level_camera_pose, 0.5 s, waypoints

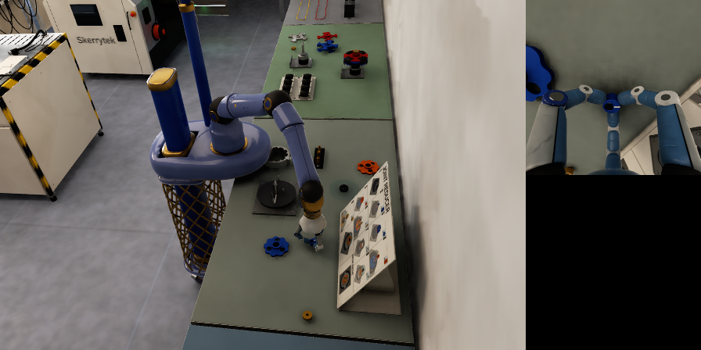R 66 1237 1065, 0 100 0, 98 0 -20, 20, tips 0 -20 133, 14 8 134, -16 10 133. Base. Camera 1249, -6 65 76, 100 9 0
R516809516500600500598500480020t500500500i500500500m500500500 B500500500

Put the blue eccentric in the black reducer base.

R515787519500600500589500454004t500507495i490494491m510494492
